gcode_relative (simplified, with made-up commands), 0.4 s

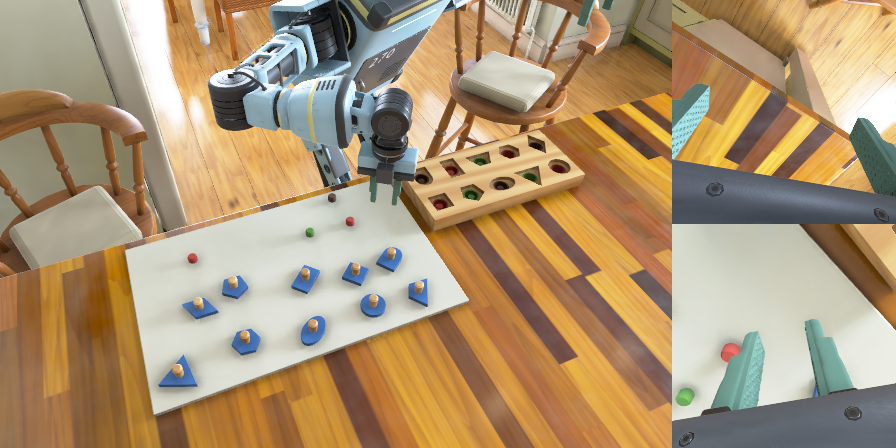R 457 -410 76, 0 0 -100, 82 57 0, 33. L 487 291 246, 0 0 -100, 0 100 0, 110. Base. Camera 951 -1018 853, -49 46 -74, 69 73 0

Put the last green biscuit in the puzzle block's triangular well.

T1 G91 G1 X-41.0 Y-82.3 Z-1.7 A0.0 B0.0 C-9.6 S33.3
